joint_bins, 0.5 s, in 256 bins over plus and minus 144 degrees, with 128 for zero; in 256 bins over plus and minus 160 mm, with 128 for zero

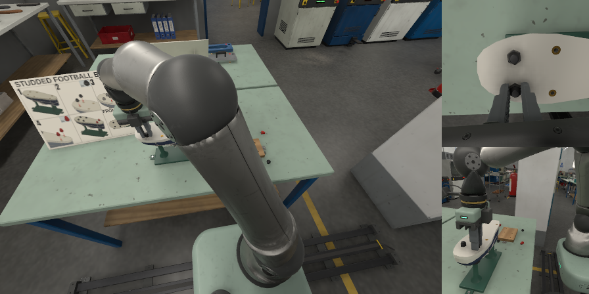R joints -51 25 -16 89 7 67 31, 454 339 180, 0 0 -100, 6 -100 0, 15. Torso joints 448. Camera 6 138 632, 60 -10 -79, -16 -99 0

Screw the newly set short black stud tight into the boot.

121 129 119 128 133 129 177 0 128
